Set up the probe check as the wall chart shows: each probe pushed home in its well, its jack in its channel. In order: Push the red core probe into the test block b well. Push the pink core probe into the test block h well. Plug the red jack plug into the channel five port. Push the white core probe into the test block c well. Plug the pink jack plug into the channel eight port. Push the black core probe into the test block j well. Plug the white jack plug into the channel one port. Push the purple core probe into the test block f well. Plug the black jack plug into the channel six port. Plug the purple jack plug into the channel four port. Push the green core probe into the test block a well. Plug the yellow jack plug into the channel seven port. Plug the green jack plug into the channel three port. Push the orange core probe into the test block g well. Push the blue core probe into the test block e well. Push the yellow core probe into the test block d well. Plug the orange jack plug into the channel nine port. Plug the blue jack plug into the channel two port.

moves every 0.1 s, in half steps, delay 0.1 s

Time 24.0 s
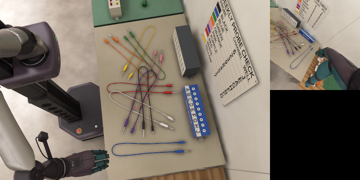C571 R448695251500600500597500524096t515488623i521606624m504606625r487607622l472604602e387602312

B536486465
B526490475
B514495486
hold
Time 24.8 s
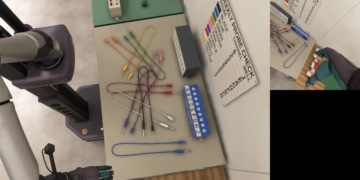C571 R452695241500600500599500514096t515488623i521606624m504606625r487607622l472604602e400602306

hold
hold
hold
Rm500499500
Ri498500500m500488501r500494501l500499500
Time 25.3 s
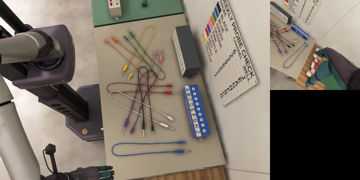C571 R452695240500600500599500514096t515488623i521606624m504606625r487607622l472604602e400602306

Ri496500500m500457488r500467498l502482507
Ri495500500m502442464r502438474l505451500
Rm502456455r502445453l507438474
Ri498500500m502480465r503469452l505456455
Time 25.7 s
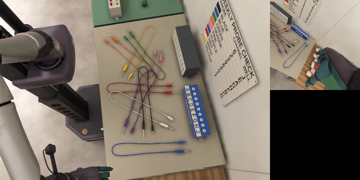C571 R452695240500600500599500514073t515488623i516605624m505548593r489546598l476555602e400602306

Rl503484459
Rm500498493r500499491
Rm500500496r500500498
R503500508500504500500t500510501i500490501r500501496l500500497
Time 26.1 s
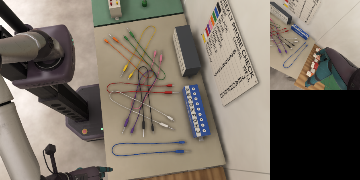C571 R452695240500600500599500514072t515488623i516605624m506543576r490539570l479539561e400602306

R509502518503510500500t500512501i500489501
R523504540503524500500t500514501i500486501
R540508565507542499500t500512500i500487500
R557510590509558498500t500513500i500487500
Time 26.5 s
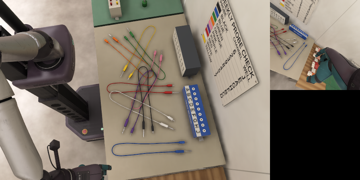C571 R455696245500600502600500502048t515503624i516589625m506544575r490540567l478539559e401599310

R569512608512572499500t500513500i500488500
R576510621513578497500t500512500i500488500
R578506627514578495500t500510500i500488500
R578500630514576492500t500509500i500490500
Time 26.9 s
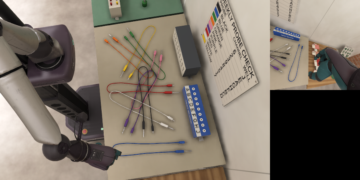C571 R466698262503600508594500466028t515516624i516575625m506544575r490540567l478539559e403592322

R578492630517574489500t500508500i500495500
R570488620516566488500t500501500i500497500
R559492599513552487500t501512497i501485496m500500498r500500498l501501499
R546496578509540488500t500503499i500497499m500500499r500500499l501500500
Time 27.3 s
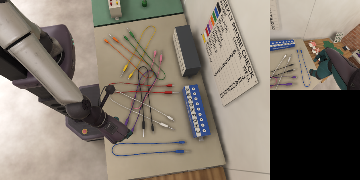C571 R480697283513598514572500431017t515524624i516568625m506544575r490540567l478539559e407587338

R540500565508534491500t501514497i501488497m500500498r500500498l501501499
R539504563508532491500t500497501i499508502m500500501r500500501l500500501
R543512568509532488500
R545520574507532487500t499493502r500500501
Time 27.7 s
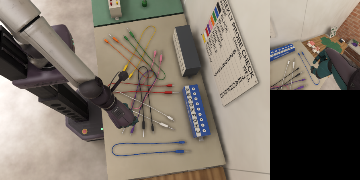C571 R487697294522596515557500418006t516532623i516562624m506544574r490540566l479539559e410585348

R548528582508532484500
R555540594508536481500
R562552606508540478500e581528579
R561574605508538478500e595540563
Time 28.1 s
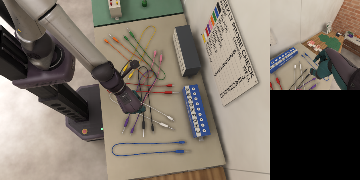C571 R496702308534593514539500408014t515526624i515567625m506544574r490540566l478539559e419587357

R556592598506534478500
R547614583504528479500
R540628571505522481500
R535640561505516481500
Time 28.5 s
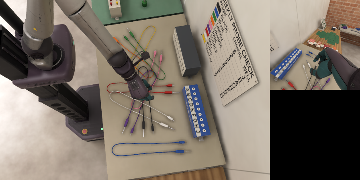C571 R506718324547588509520499402014t515526624i515567625m506544574r490540566l478539559e436595366

R533642558504514482500
R531644559504514482500
R531644559502514483500
R531644559502514483500
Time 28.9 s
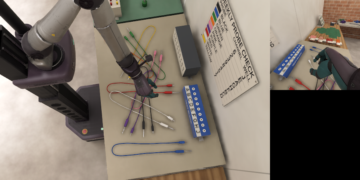C571 R514745335558581506511499401014t515526624i515567625m506544574r490540566l478539559e462619368

R530644558502514483500
R528638552502514486500
R523628546502512486500
R516608531
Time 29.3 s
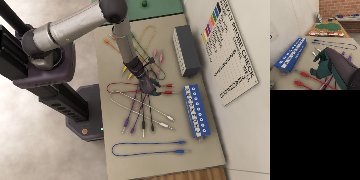C571 R519765343564577502503500400014t515526624i515567625m506544574r490540566l478539559e472638373

R508588519501504494500
R503562508500502497500
R500538503
R500520500
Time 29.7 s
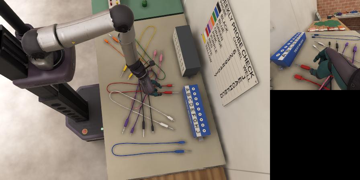C571 R521780346567574500501500400014t515526624i515567625m506544574r490540566l478539559e477657376

hold
hold
hold
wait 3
R496496498
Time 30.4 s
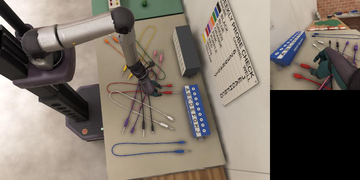C571 R521781347567574500501500400014t515526624i515567625m506544574r490540566l478539559e477658376

hold
hold
hold
R509504498t500502500
R524508499500502500500t500501500i500499500
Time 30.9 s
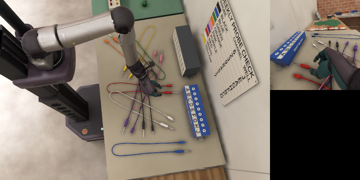C571 R521781346567574500501500400014t515526624i515567625m506544574r490540566l478539559e477658376

R541516501500504500500
R551522501
R547530502502504499500
R533534500
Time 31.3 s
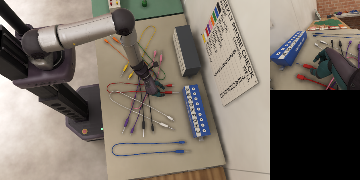C571 R528784347567574499499500400013t515527624i516566625m506544574r490540566l478539559e478662375

R517530499
R507524499
hold
hold
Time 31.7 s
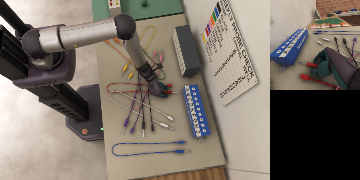C571 R531789347567574499498500400012t516528624i516566625m506544574r490540566l478539559e478667375

Ri499500500
hold
Rt498499500
R497504500
R497502500t499505500i500496500
R497498500
Ri500495500
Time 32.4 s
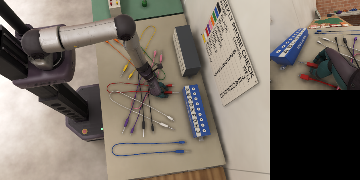C571 R531789347567574499498500400011t516529625i515566625m506544574r490540566l478539559e478667375

Rt499505500i500495500
Rt499505500i500495500
Rt499505500i501495500
R499498498t499502499i500498499
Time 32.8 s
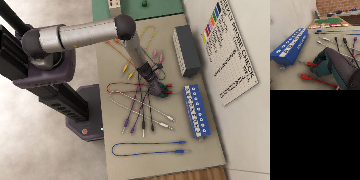C571 R531789347567574499498500400003t516534625i515560626m506544574r490540566l478539559e478667375

Rt500511496i502489496m500500498r500500498l500500499
R499498498t501519492i503481492m500500497r500500497l501500497
Rt501515495i502486495
Rt501511497i502489497m500500497r500500497l501501497
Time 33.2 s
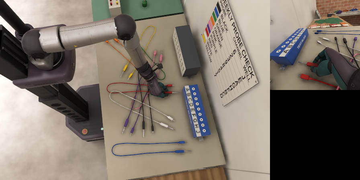C571 R531789347567574499498500400001t516535624i516559625m506544573r490540565l478539558e478667375

Rm500500497r500500497l501501498
Rt501509497i502491497l500500498
Rt500504499i500496499m500500501r500500501l500499500
Rt500499500i499501500l500499501
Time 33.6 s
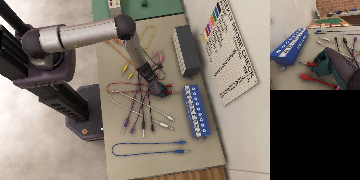C571 R531789347567574499498500400002t516535624i516559626m506544569r490540561l479540555e478667375

Rt500498500i499502500m500500502l500500502
hold
hold
hold
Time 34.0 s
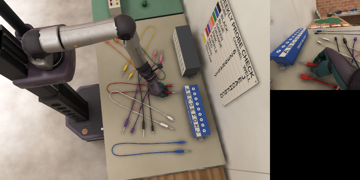C571 R531789347567574499498500400005t516533624i515561626m506544571r490540563l478539557e478667375

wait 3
R499498498t500505500i501495500m500499503r500500503l501500503
R499496498
Rt499501500i500498500m500500502
Rt500509497i501491497m500500499r500500499l500500499
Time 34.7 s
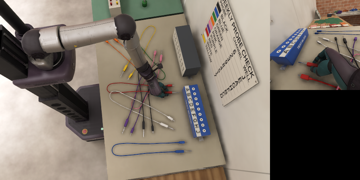C571 R531789347567574499498500400003t516534625i516560626m506543574r490540566l479539559e478667375

Rt502518493i503482492m500500497r500500497l500500497
Rt503526489i505475488m500500497
Rm500500497r500500497l501500497
Rt503526489m500500497r500500497
Rm500500497l501501498
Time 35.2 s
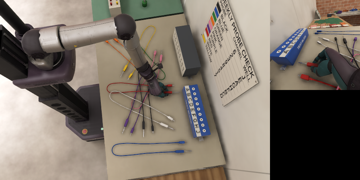C571 R531789347567574499498500400000t515535624i516558625m506544571r490540563l479539556e478666375

Rm500500497r500500497l500500498
hold
Rm500500497r500501497l500500498
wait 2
R497490500m500500497r500501498l500501499
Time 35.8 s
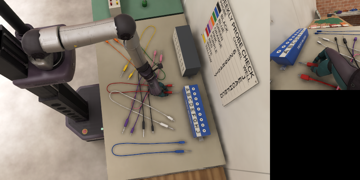C571 R531789347567574499498500400000t515535624i516558625m506544566r490541558l479540553e478666375

R497478500
R502456499498496504500
R503434498496492508500m500501499r499501499l500501499
R512406496492482516500
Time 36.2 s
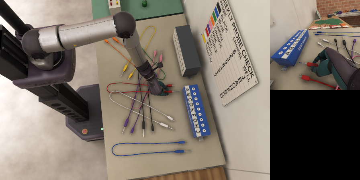C571 R531784347566575499499500400001t515536624i516558625m507544563r490541556l478541552e478663375

R516386495488472524500
R525370493482462532500
R529364492475454537500
R532370493469448539500
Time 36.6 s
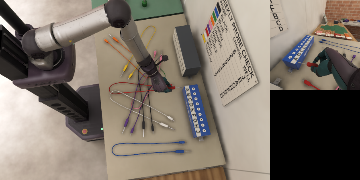C571 R535763346552585503520492402001t515536624i516558625m507545563r490542556l478542551e473640373

R531382494467444539500
R532404495464440535500e459428516
R532428495463438534500e469452516
R532448495461436531500
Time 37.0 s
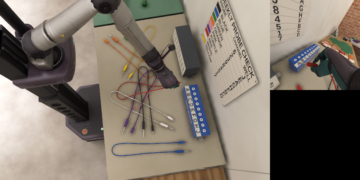C571 R540746345532595499554481418001t515536624i516558625m507545563r490542556l478542551e466626375

R532464498459436529500
R532474498458434528500
R530482497458434525500
R529490498457434523500
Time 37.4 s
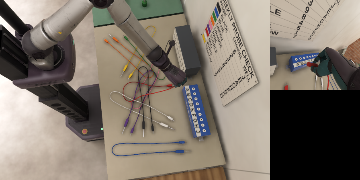C571 R544742345520597488580477445001t515536624i516558625m507545563r490542556l478542551e464624377

R529498498457434523500
R526504498455436520500
R526506498455436517500
R526506498454438516500
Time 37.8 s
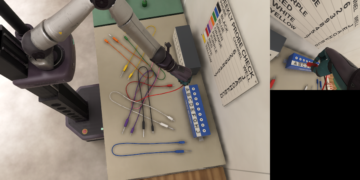C571 R550742344515593467598480490001t515536624i516558625m507545563r490542556l478542551e466626376

R526502498454440513500
R524500499453442511500
R524498499451446508500
R524498499452450504500
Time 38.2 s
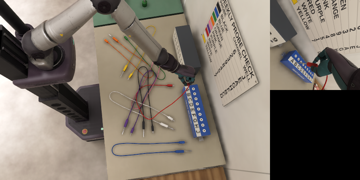C571 R555742343523583449596490527001t515536624i516558625m507545563r490542556l478542551e467628374

R528500501454454500500
R536508500463462498500
R545516503472470496500t504525489r500501500
R549524505
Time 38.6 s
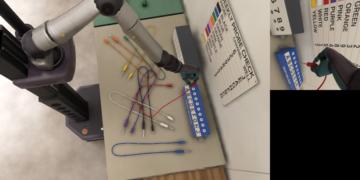C571 R560742343535571439587499549001t515536624i516558625m507545563r490542556l478542551e469631375

R546528504493490498500
R535524503
R521516501
R508508501
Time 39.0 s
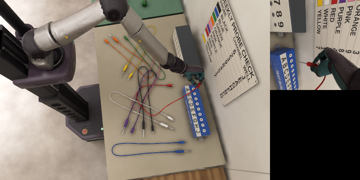C571 R568746343540567437584500554001t517536624i516558625m507545563r490543556l478542551e472639375

hold
hold
hold
R497512492e505510491
R493526485e509518483
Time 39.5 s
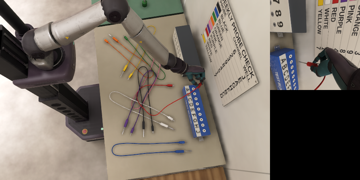C571 R569748344540567438584500554001t517536624i516558625m507545563r490543556l478542551e473641374

R493536485e512528480
R496538488
R498532494502500499500
R496524498
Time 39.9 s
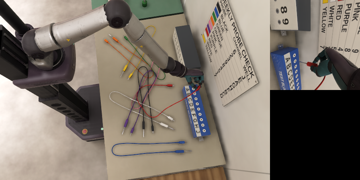C571 R568754342540567438584500554001t517536624i516558625m507545563r490543556l478542551e475645372

R497514500
hold
hold
hold
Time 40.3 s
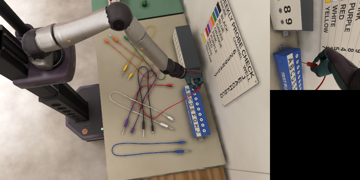C571 R568756342540567438584499554001t517536624i516558625m507545563r490543556l478542551e475647371

R496500498500500503500
hold
R498502497500500503500t502525490
R498506497
R498510497
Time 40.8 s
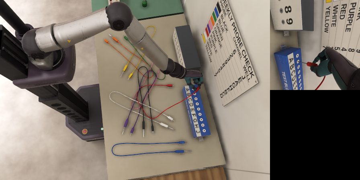C571 R568756341539568438584501554001t517536624i516558625m507545563r490543556l478542551e476647371

R498510497
R499506498
hold
hold
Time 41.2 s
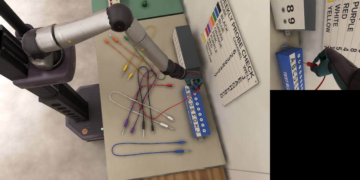C571 R568758341539568438584501554001t517536624i516558625m507545563r490543556l478542551e476648371

hold
R499504498t503534483i507467482
R499510498t503536481i507465480
R496518498t503537480
R495522496i508464479
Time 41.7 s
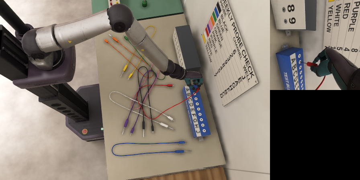C571 R568759341539568438584501554000t517536624i516558625m507545563r490543556l478542551e476649371

R492524496
R494526495
R492528496
R492532496
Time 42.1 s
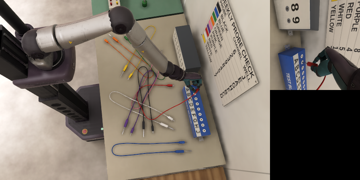C571 R568763341540568438584500554000t516537624i516559625m507545563r490543556l478542551e477653371

R493532498
R493536498
R493536498
R493532498
